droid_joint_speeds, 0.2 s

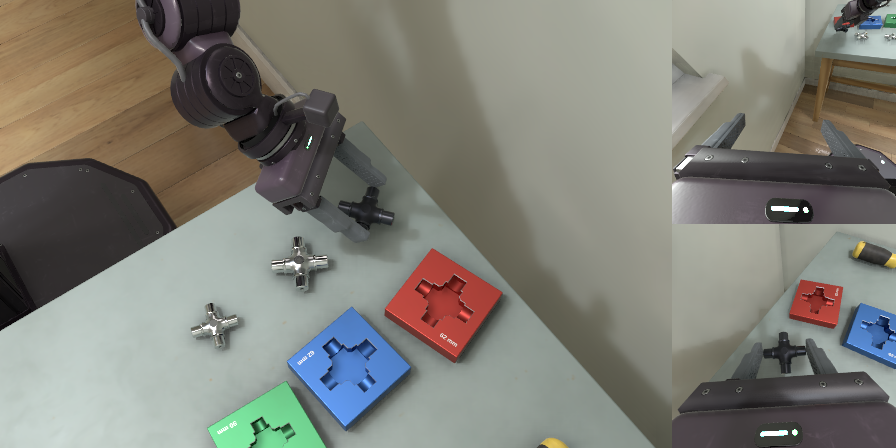R joints 72 -15 134 102 -6 -40 87, 380 -541 56, 44 -54 -72, -78 -63 0, 61. L joints 17 65 -56 127 -21 -15 -146, 394 54 187, 41 -70 -59, -91 -35 -22, 110. Torso joints 842. Camera 139 -872 742, 26 42 -87, 82 -57 -3

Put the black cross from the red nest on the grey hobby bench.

[-0.10, 0.07, 0.07, -0.17, -0.12, 0.05, 0.04, 0.53, 0.00, 0.00, 0.00, 0.00, 0.00, 0.00, 0.00, 0.00, 0.000]
